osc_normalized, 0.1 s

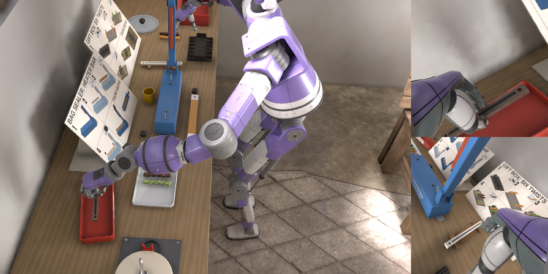R 318 -452 918, 0 0 -100, 91 42 0, 96, tips 15 -12 123, 21 106 124, 4 106 125, -13 107 122. L 612 423 856, 14 2 -99, -98 -13 -14, 13, tips 15 -30 124, 24 -58 125, 6 -58 125, -10 -43 56. Base. Camera 305 1246 2032, -5 -68 -74, -100 3 4

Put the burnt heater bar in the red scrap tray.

[0.000, 0.000, 0.000, 0.000, 0.000, 0.000, -1.00, 0.000, 0.000, 0.000, 0.000, 0.000, 0.000, 0.000, 0.000, 0.000, 0.000, 0.000, 0.000, 0.003, -0.002, -0.034, 0.000, 0.000, 0.000, 0.99, 0.000, 0.000, 0.000, 0.000, 0.000, 0.000, 0.000, 0.000, 0.000, 0.000, 0.000, 0.000, 0.000, 0.000, 0.000]
